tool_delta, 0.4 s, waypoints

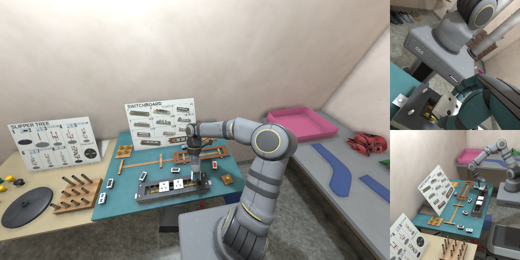R 7 583 301, 0 100 0, -3 0 -100, 41, tips 12 13 104, 18 66 105, 3 66 105. Base. Head -10 44. Camera 694, 0 69 72, 100 0 0

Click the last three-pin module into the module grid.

R481511522500500477485t503535488i499476493m500487496 B500500500
